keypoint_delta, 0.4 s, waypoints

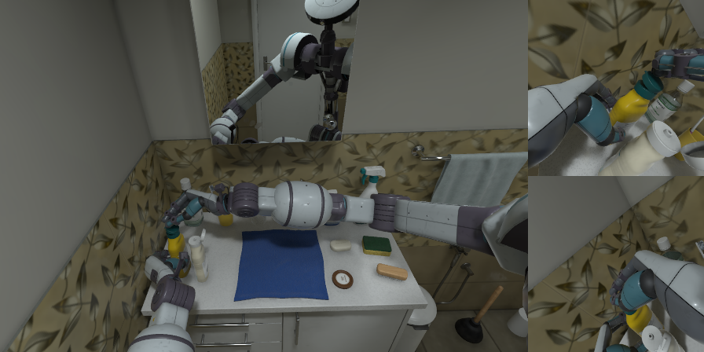R -312 589 636, -79 40 -46, -50 -1 86, 0, tips 21 49 153, 30 64 155, 6 63 154. L -319 739 619, 17 55 82, 98 0 -21, 37, tips 21 -26 153, 30 -85 155, 6 -83 154. Camera 831, -2 56 83, 100 3 0

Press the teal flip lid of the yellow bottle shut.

R493517501502501497498501505t500503499i500498499m500500499 L500500500486500503516500497t502482496i500512497m500506498
